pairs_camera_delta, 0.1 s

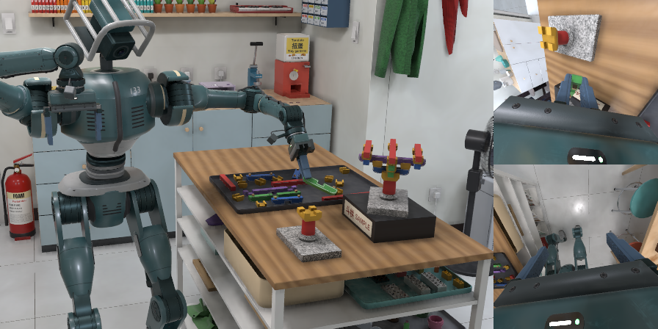R -442 -69 1596, -2 96 29, -90 11 -42, 110. L 184 36 1910, 21 93 -31, -10 34 94, 17. Base. Camera 1551, 2 -96 -29

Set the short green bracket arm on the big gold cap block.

R: position x=+0 y=+0 z=+0 | L: position x=-3 y=+3 z=-12 rotation rx=+1.7 ry=+8.7 rz=-2.8 grip=-4 | base forward=+0 left=+0 turn_left=+0.0
